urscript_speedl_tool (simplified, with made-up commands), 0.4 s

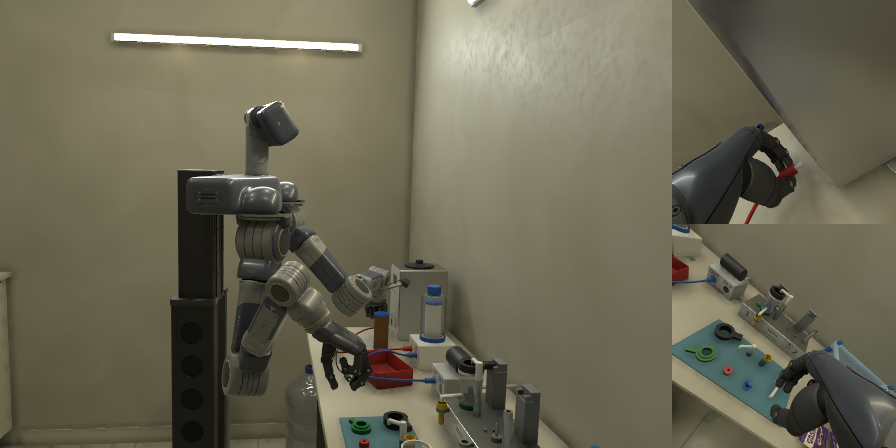R 25 429 1060, 1 100 0, 99 0 14, 23, tips 15 28 124, 24 66 126, 7 66 125, -10 40 66, -21 40 59. L 181 576 1961, 13 99 1, 11 0 -99, 11, tips 16 -35 124, 23 -61 125, 7 -60 124, -10 -43 56, -22 -42 51. Base. Camera 622, 0 10 99, 100 -2 0

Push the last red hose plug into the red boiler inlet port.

right: speedl(in_tool([0.000, 0.000, 0.000, 0.00, 0.00, 0.00]), a=5)
right: rq_move(194)
right: set_thumb([0.000, 0.000, 0.000])
right: set_index([0.000, 0.000, 0.000])
right: set_middle([0.000, 0.000, 0.000])
right: set_ring([0.000, 0.000, 0.000])
right: set_little([0.000, 0.000, 0.000])
left: speedl(in_tool([0.025, -0.002, 0.002, -0.02, -0.05, 0.10]), a=5)
left: rq_move(255)
left: set_thumb([0.000, 0.000, 0.000])
left: set_index([0.000, 0.000, 0.000])
left: set_middle([0.000, 0.000, 0.000])
left: set_ring([0.000, 0.000, 0.000])
left: set_little([0.000, 0.000, 0.000])
set_base([0.000, 0.000, 0.000])
